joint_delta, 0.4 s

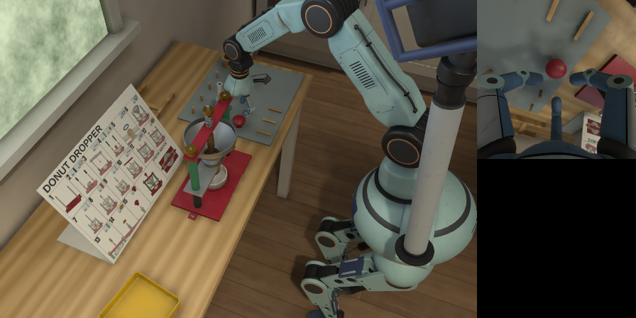R joints 16 32 95 5 43 -109, 490 -146 82, 1 1 -100, 0 100 1, 45, tips 0 -31 133, 26 15 133, -26 15 132. Torso joints 229. Base. Camera 86 862 1120, 24 -60 -77, -93 -37 0

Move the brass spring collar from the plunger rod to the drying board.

R504413461493628507496t500501500i494497498m505497499
